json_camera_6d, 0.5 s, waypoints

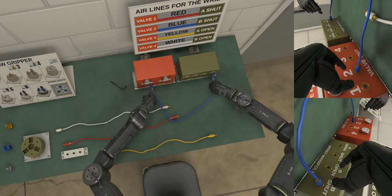R 364 -80 1207, -4 -64 77, -100 6 0, 14, tips 13 21 104, 13 58 105, 5 37 55, -9 35 50, -18 34 45. L 4 -14 1192, -24 -60 76, -96 28 -7, 14, tips 13 -21 104, 13 -58 106, 5 -37 56, -9 -35 50, -19 -34 45. Base. Camera 1263, 0 -23 -97
{"right": {"position": [0.364, -0.080, 1.207], "rotation": [0.045, 0.767, 0.640, -0.998, 0.061, -0.003], "gripper": 0.014, "thumb": [0.013, 0.021, 0.104], "index": [0.013, 0.058, 0.105], "middle": [0.005, 0.037, 0.055], "ring": [-0.009, 0.035, 0.050], "little": [-0.018, 0.034, 0.045]}, "left": {"position": [0.004, -0.014, 1.192], "rotation": [0.172, 0.749, 0.640, -0.956, 0.284, -0.074], "gripper": 0.014, "thumb": [0.013, -0.021, 0.104], "index": [0.013, -0.058, 0.106], "middle": [0.005, -0.037, 0.056], "ring": [-0.009, -0.035, 0.050], "little": [-0.019, -0.034, 0.045]}, "base": [0.000, 0.000, 0.000]}

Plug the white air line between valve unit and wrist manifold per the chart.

{"right": {"position": [0.300, -0.038, 1.169], "rotation": [-0.312, 0.755, 0.576, -0.871, -0.470, 0.144], "gripper": 0.017, "thumb": [0.013, 0.019, 0.104], "index": [0.012, 0.060, 0.105], "middle": [0.005, 0.036, 0.062], "ring": [-0.009, 0.033, 0.056], "little": [-0.018, 0.033, 0.050]}, "left": {"position": [-0.141, 0.039, 1.151], "rotation": [0.511, 0.597, 0.619, -0.615, 0.757, -0.222], "gripper": 0.017, "thumb": [0.013, -0.019, 0.105], "index": [0.013, -0.059, 0.106], "middle": [0.005, -0.037, 0.062], "ring": [-0.009, -0.034, 0.055], "little": [-0.018, -0.033, 0.050]}, "base": [0.000, 0.000, 0.000]}
